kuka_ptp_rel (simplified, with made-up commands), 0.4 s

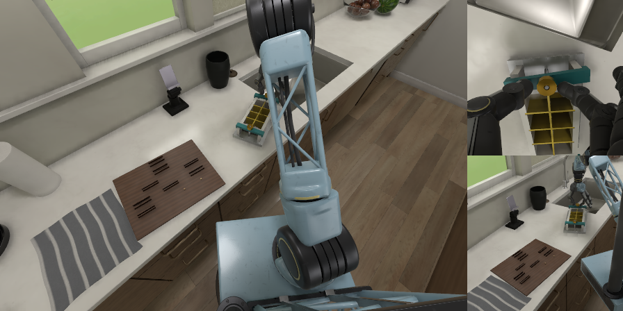R joints -12 44 -28 84 23 57 108, 821 -70 1017, 0 0 -100, -63 -78 0, 35, tips 0 -30 176, 30 101 173, 0 28 178, -30 106 171. Torso joints 536. Camera 11 196 1675, 55 -6 -83, -11 -99 0

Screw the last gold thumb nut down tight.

PTP_REL {A1 5.92, A2 -1.46, A3 9.37, A4 -0.20, A5 -7.43, A6 -1.12, A7 -34.89}
SET_index({index_x 0.0, index_y 14.5, index_z -10.2})
SET_ring({ring_x 0.0, ring_y 5.2, ring_z -4.4})
